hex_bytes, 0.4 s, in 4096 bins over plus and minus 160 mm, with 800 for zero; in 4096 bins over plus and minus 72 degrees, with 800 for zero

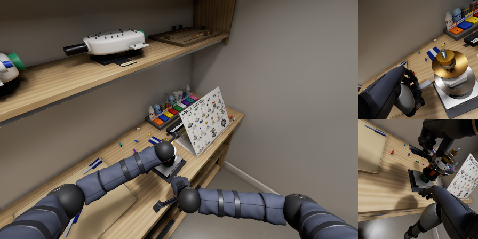R -12 693 286, 0 100 0, -29 0 96, 96, tips 15 -12 123, 21 106 124, 4 106 125, -13 107 122, -28 104 102. L -124 622 408, 4 100 6, 83 0 -55, 2, tips 18 -34 106, 19 -57 108, 7 -45 62, -10 -42 56, -22 -41 51. Base. Head -2 41. Camera 776, 0 65 76, 100 0 0

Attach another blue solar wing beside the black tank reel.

80080080080080080000080080080080080080080080080080080080080080080088F81D8208067FB820FF8800800800800800800800800800800800800800800800800800800800800
